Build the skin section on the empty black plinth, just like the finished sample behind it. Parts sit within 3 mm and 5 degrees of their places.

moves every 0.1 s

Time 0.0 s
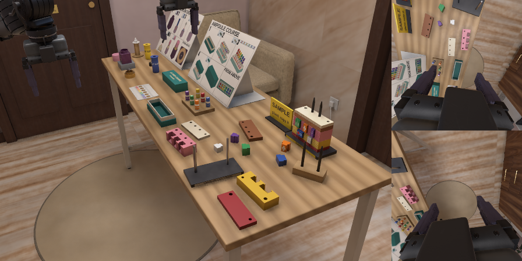C531 R406589457500600500409500459094e328563492 L484575521500600500409500459094e496474585

hold
B499501497
B498505490
B495511481
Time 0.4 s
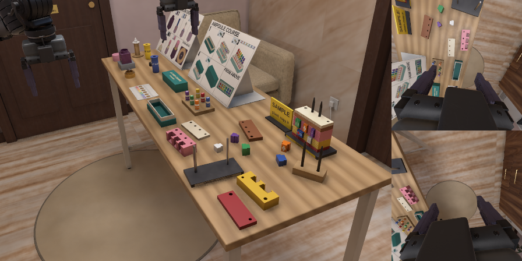C531 R405589457500600500408500461094e328563493 L484575519500600500408500461094e497474584

B493517471
B491522462
B489526454
B488531446
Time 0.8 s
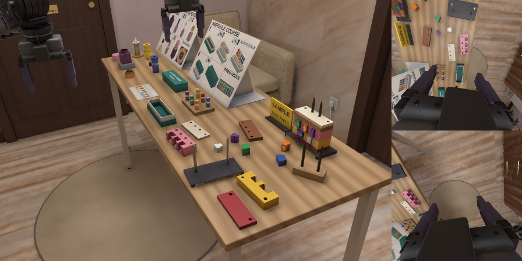C531 R402589460500600500404500473094e329563504 L488575511500600500404500473094e508474575

B487535439
B485538434
B484540429
B484542426
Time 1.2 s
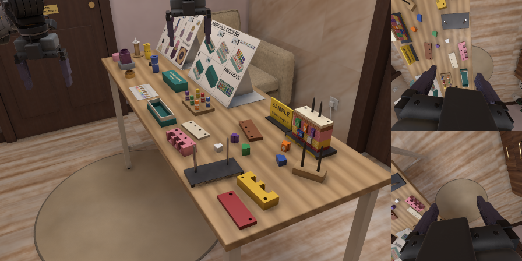C531 R397589465500600500400500493094e335563522 L493575497500600500400500494094e525474556

B484544423
B484545422
B484545422
B484544423
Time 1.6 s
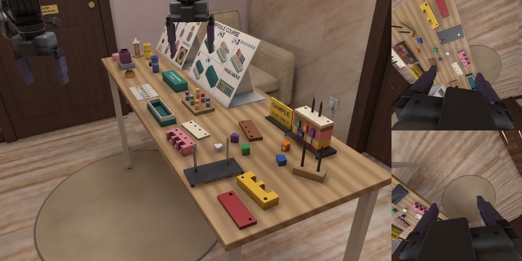C531 R394589470500600500401500515094e347563542 L494575481500600500401500515094e540474528

B484542425
B485540429
B485538434
B486534440
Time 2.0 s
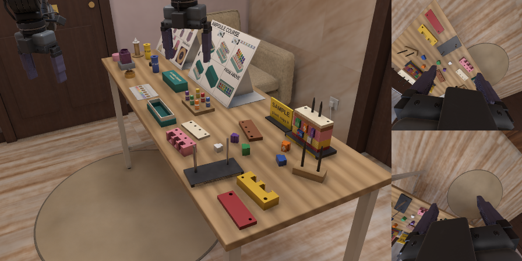C531 R392589478500600500408500539094e362563557 L491575463500600500408500539094e546474501

B488530446
B490526453
B491522462
B493517471
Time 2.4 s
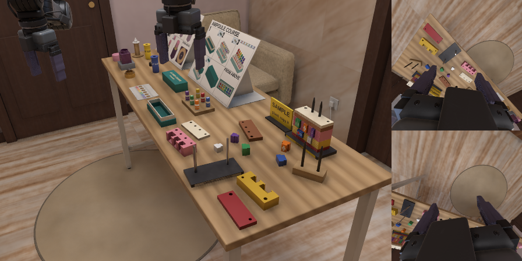C531 R391589482500600500414500551094e373563565 L488575454500600500414500551094e548474482

B495511480
B498505490
hold
hold
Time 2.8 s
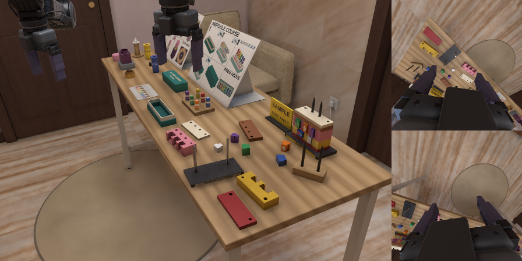C531 R391589482500600500415500553094e376563567 L487575452500600500415500553094e547474478

hold
hold
R500502500 L500502500
R500509500e500509500 L500509500e500509500
R500516500e500518500 L500516500e500516500
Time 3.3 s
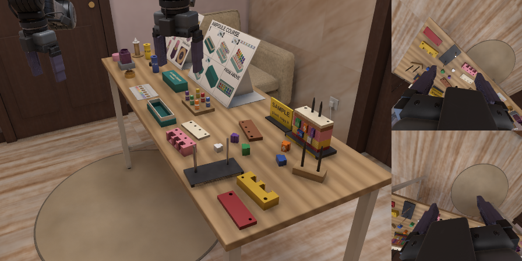C531 R391590482500600500415500553094e376565567 L487577452500600500415500553094e547475478

R500519501e500520499 L500519501e500519500
R500514500e500516500 L500514500e500515500
R500507499e500508500 L500508500e500508500
L500502500e500502500
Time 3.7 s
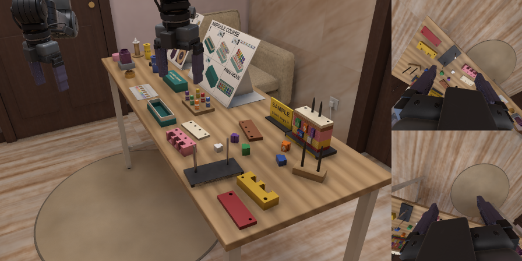C531 R391597483500600500415500553094e376572567 L487583452500600500415500553094e547482478

hold
R500501501
hold
hold
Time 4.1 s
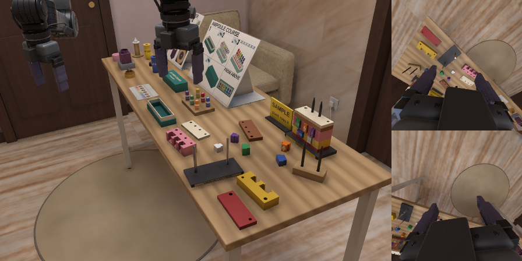C531 R391597483500600500415500553094e376571567 L487583452500600500415500553094e547482478

L502505498500504500500
L505511495500510500494
L510521491500519500500
L514531486500528500487
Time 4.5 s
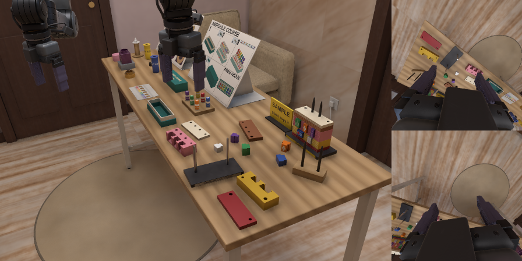C531 R391597482500600500415500553094e376571567 L489588450500600500425500567093e548484478

L517540482500535500500
L520546480500540500494
L522549479499543500500
L522549479499544500495
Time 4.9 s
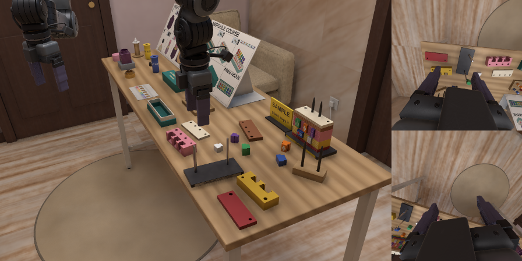C531 R391597483500600500415500553094e376571567 L498608441500600501476499597075e548501479

L522548479499544500500
L522549478499544500500
L522549478499544500500
L521549478499544500500
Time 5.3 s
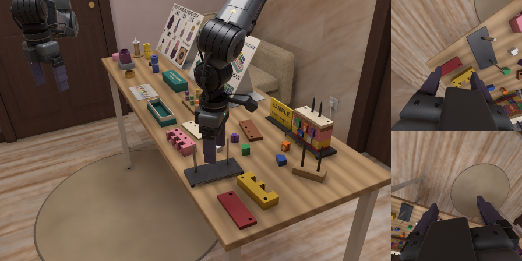C531 R391597483500600500415500553094e376571567 L508630432499600501542500591070e544519481

L522548478499542499500
L521548478499539500500
L518544480499533500500
L514537483499524500500
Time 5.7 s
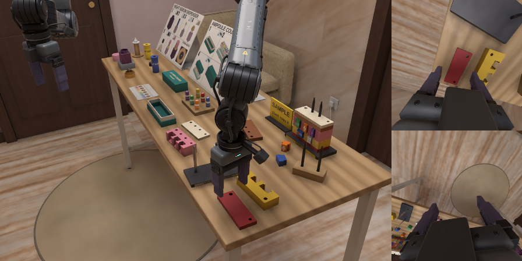C531 R391597483500600500415500553094e376571567 L517651423500600501585500552070e532534477

L510527488499515500500
L505516493499507499500
L503507496499502499500
L501503498499501500500
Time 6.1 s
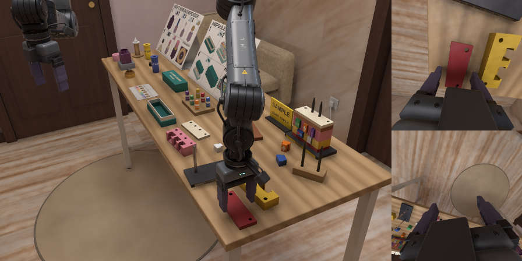C531 R391597483500600500415500553094e376571567 L520660420500600501592500539070e523540474

hold
hold
hold
hold
L500502500
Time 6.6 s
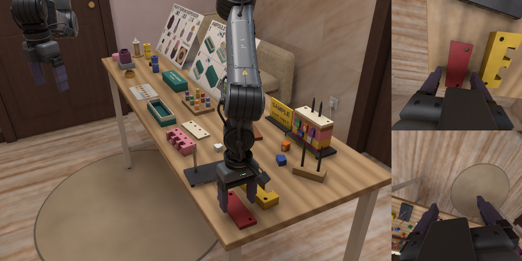C531 R391597483500600500415500553094e376571567 L520660420500600500592500539070e524540474

L500506500
L499510501
L499513501
L500511500
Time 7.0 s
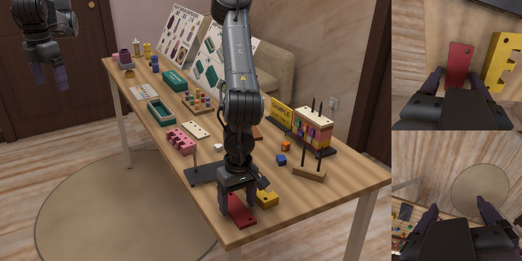C531 R391597483500600500415500553094e376571567 L520664420500600500592500539070e519543474

L499507500500500500468
L500503500
hold
hold
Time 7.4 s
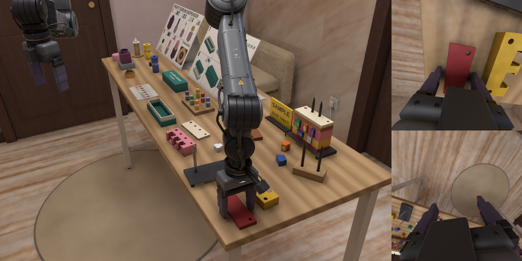C531 R391597483500600500415500553094e376571567 L520666420500600500592500539064e516544473

hold
hold
hold
L500496500500499500500
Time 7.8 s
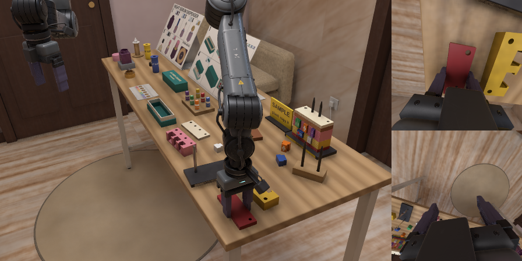C531 R391597483500600500415500553094e376571567 L520666420500600500592500539049e517544473

L499491502500497500500
L499482506500491500500
L497474513500484500500
L495467520500475500500
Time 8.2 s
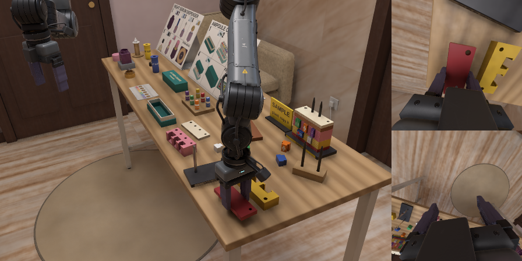C531 R391597482500600500415500553094e376571567 L519658423500600500586500552049e529539477

L492463526501468501500
L489462532501462501500
L488463536500458500500
L487468539500457501500
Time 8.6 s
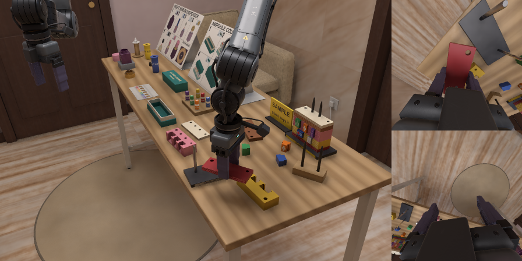C531 R391597483500600500415500553094e377571567 L515641437501600499545500590049e545524485

L487473541501457501500
L487483542501460501500
L487494539501465501500
L489503533501473501500
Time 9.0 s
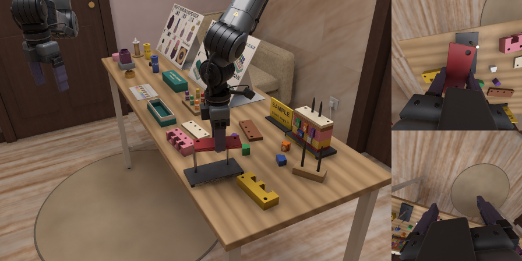C531 R391597483500600500415500553094e376571567 L509634455500600500486500599049e551511486

L492507524500482500500
L496507515500490500500
L499505507500496500500
L500503502
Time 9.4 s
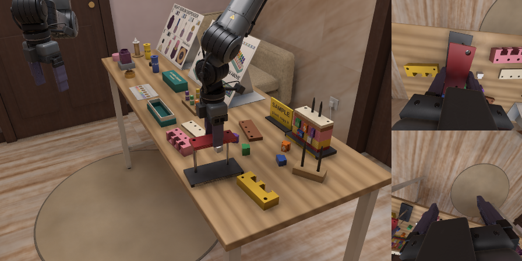C531 R391597483500600500415500553094e376571567 L507636462500600500468500595049e552512488

hold
hold
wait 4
L499501499
L499502498
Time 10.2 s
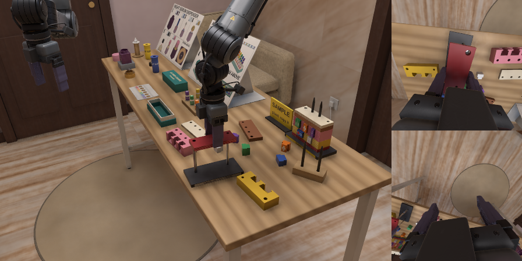C531 R391597483500600500415500553094e376571567 L507637462500600500468500595049e552513489

L500503499
L500503500
L500503500
L500505500
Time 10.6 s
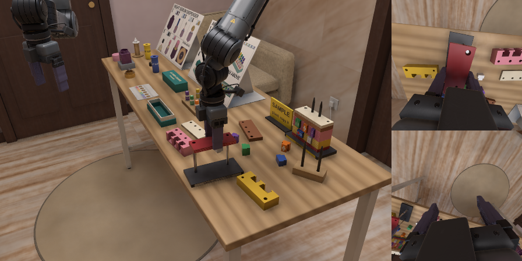C531 R391597483500600500415500553094e376571567 L507638462500600500468500595049e552515490

L500508500
L500510500
L500515500
L500520500
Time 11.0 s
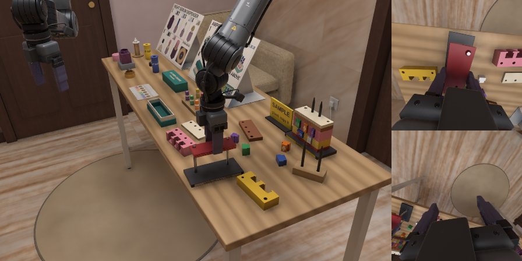C531 R391597482500600500415500553094e376571567 L507643462500600500468500595049e551521492

L500525500
L500528500
L499528500
L500525500
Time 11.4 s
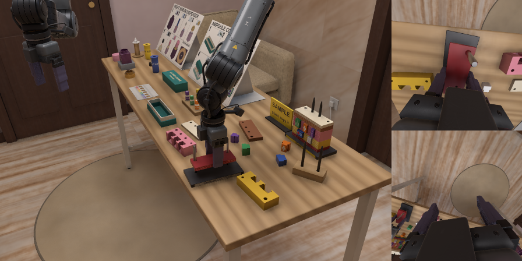C531 R391597483500600500415500553094e376571567 L507656462500600500468500595049e547532496

L500518500
L500512500
L500508500
L500505500500500500513
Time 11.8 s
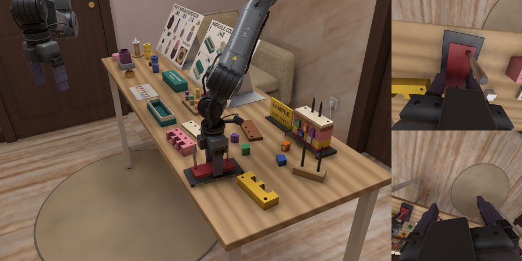C531 R391597483500600500415500553094e376571567 L507662462500600500468500595049e545537498

hold
L500501500
hold
hold
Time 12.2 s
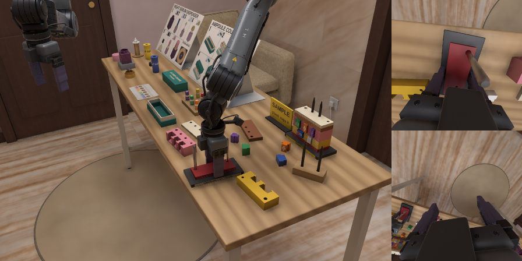C531 R391597483500600500415500553094e376571567 L507663462500600500468500595062e544538498

hold
L501499500
L501495500
L500490500
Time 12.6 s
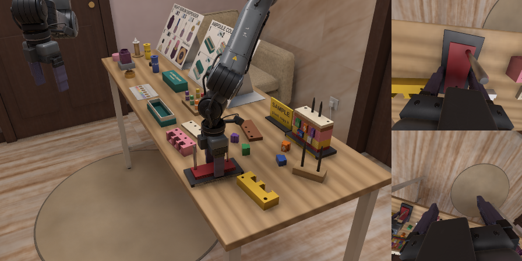C531 R391597483500600500415500553094e376571567 L507661462500600500468500595062e545537498

L501485499500497500500
L504481496500492500500
L509482492500485500500
L513485489500477500503
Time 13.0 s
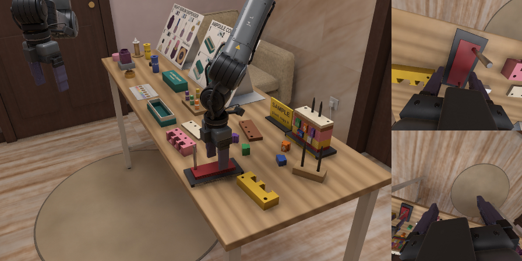C531 R391597482500600500415500553094e376571567 L510653460500600500452500588062e548531496

L517491486500468500500
L522497483500461500505
L523500481500457501500
L524501481500456500500
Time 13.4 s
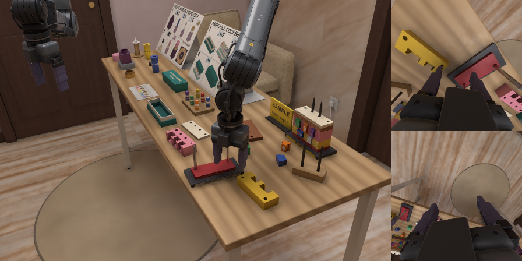C531 R391597483500600500415500553094e376571567 L519652452500600500410500544067e549531498

L524502480500457500500
L523502480500457500500
L523502481500459500500
L522503481500463500500
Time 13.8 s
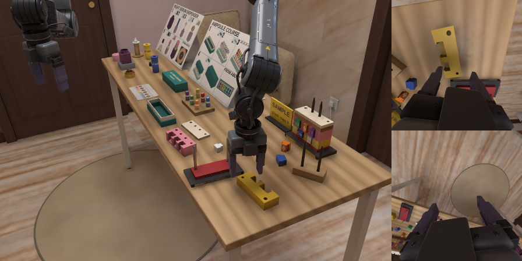C531 R391597483500600500415500553094e376571567 L530653443500600500402500480067e546537500

L519505485500470500500
L514505488500479499500
R500500500 L509505493500488499500
L504504496500495500500
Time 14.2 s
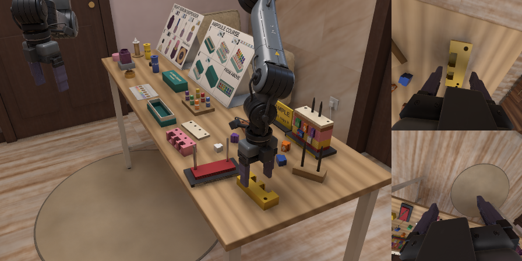C531 R391597482500600500415500553094e376571567 L535655438500600500411500453067e541542498

L502502498500498500500
hold
L500500500
hold
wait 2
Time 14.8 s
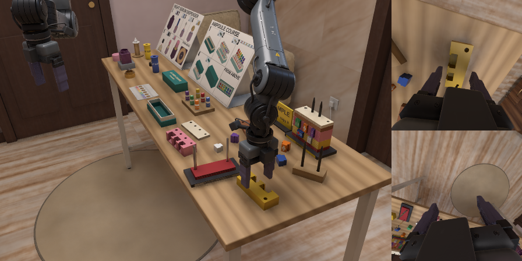C531 R391597482500600500415500553094e376571567 L535655438500600500412500453067e541542498

L500504500
L500510499
L499516499500501500500
L499520500
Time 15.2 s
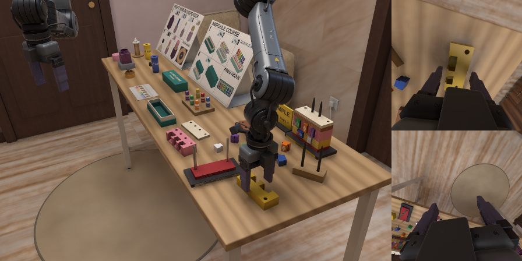C531 R391597482500600500415500553094e376571567 L535658438500600500412500453067e538545496

L500518500
L500512500500500500471
L500506500
hold
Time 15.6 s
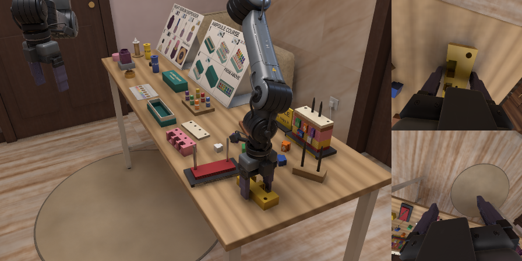C531 R391597482500600500415500553094e376571567 L535665438500600500412500453065e534548495

hold
hold
hold
L500499500
L500495501499501500500
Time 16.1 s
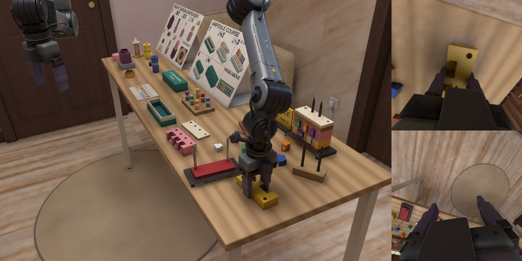C531 R391597482500600500415500553094e376571567 L535665438500600501412500453049e534548495

L500489501499503500500
L497480503500510500500
L492472505500519500500
L487467510500529500500
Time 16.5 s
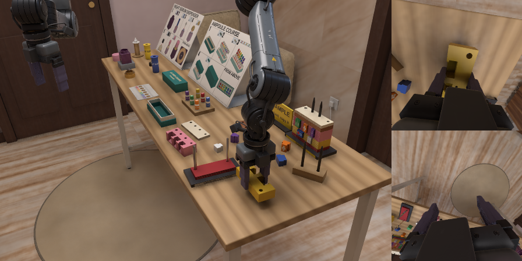C531 R391597482500600500415500553094e376571567 L533657439500600499405500469049e541542498

L483465515501538500500
L479465518501543500500e524458495
L476465519500546500500
L475468520501547500500
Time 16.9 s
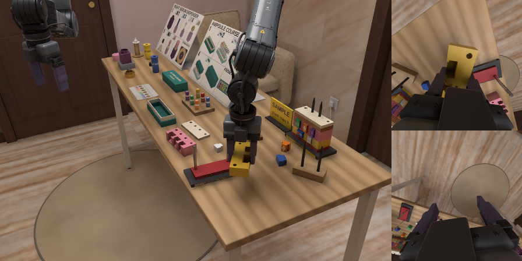C531 R391597482500600500415500553094e376572567 L524641447501600499405501532049e552524497

L474473521501546501500
L473481522500544501500
L473490523500541500500
L476500520501532500500
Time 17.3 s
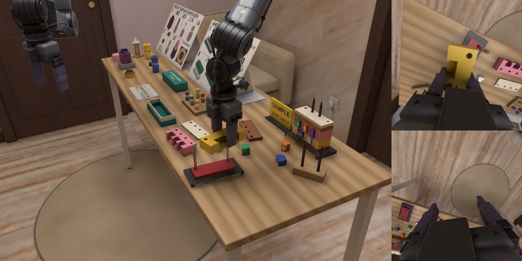C531 R391597482500600500415500553094e376572567 L513633457500600500447501585049e554510491

L481507515500522500500
L488508509500512500500
L494506504500505500500
hold
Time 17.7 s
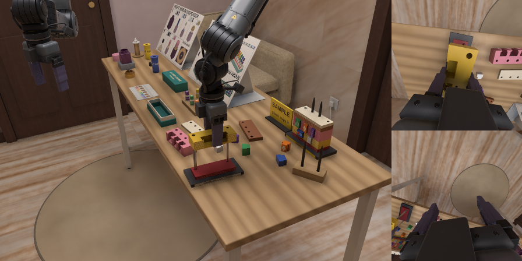C531 R391597483500600500415500553094e376572567 L507636462500600500467500594049e553516492

L501501500
L501500500
hold
hold
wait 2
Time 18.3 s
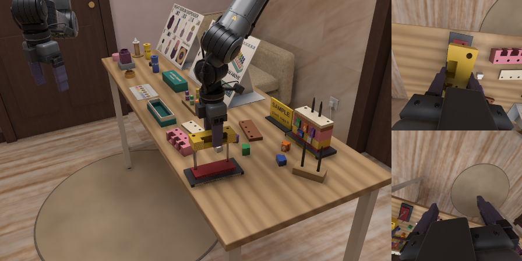C531 R391597482500600500415500553094e376572567 L507636462500600500468500595049e553516492

L500501500
L499502500
L499503500500501500500
L500503500
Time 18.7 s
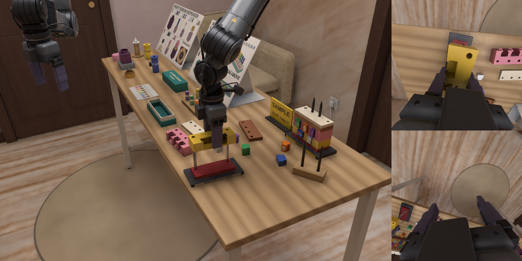C531 R391597482500600500415500553094e376572567 L506637462500600500468500595049e553517493

L500503500
L500504500
L500507500
L500510500
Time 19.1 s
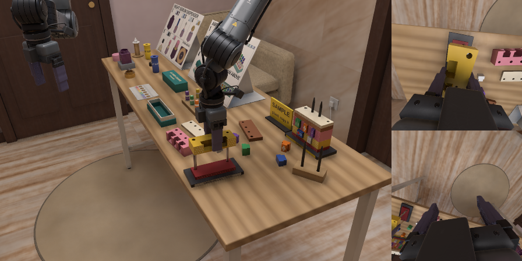C531 R391597482500600500415500553094e376572567 L507640462500600500468500595049e552520494

L500515500
L500520500
L500525500
L500527500
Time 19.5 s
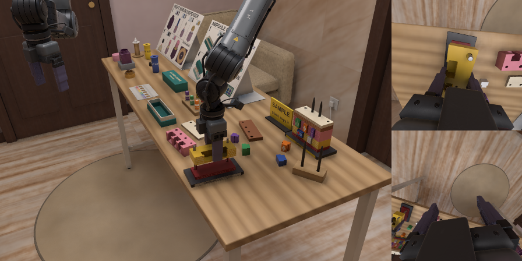C531 R391597482500600500415500553094e376572567 L507650462500600500468500595049e550529497

L499522500
L500514500
L500511500
L500510500
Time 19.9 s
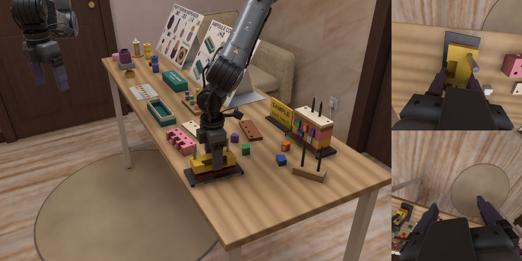C531 R391597482500600500415500553094e376572567 L506657462500600500468500595049e547535499

L500507500
L500505500500500500513
hold
hold
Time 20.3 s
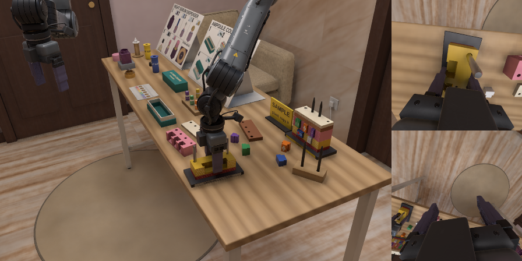C531 R391597482500600500415500553094e376571567 L506659462500600500468500595049e546537500

hold
hold
hold
L500499500
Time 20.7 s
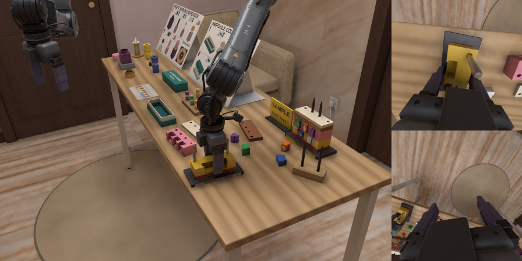C531 R391597482500600500415500553094e376572567 L506659462500600500468500595062e546537500

L500495500
L500489500
L500480500500498500500
L500472501500495500496
